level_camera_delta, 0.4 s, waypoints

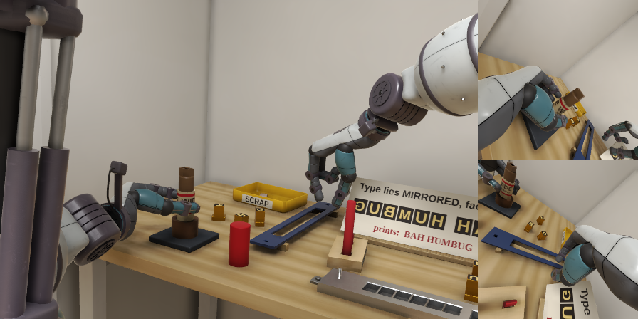R 199 283 1049, 0 99 13, -71 -9 69, 10, tips 21 37 153, 24 79 155, 9 55 93. L -98 289 968, 83 17 54, 55 -1 -84, 46, tips 22 -24 153, 30 -91 155, 6 -91 155. Base. Camera 366, 1 20 98, 100 -5 0

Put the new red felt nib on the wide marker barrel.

R550493404485469499501t500500500i500500500m500500500 L500500500500500500499t501500500i500500500m500500500 B500500500
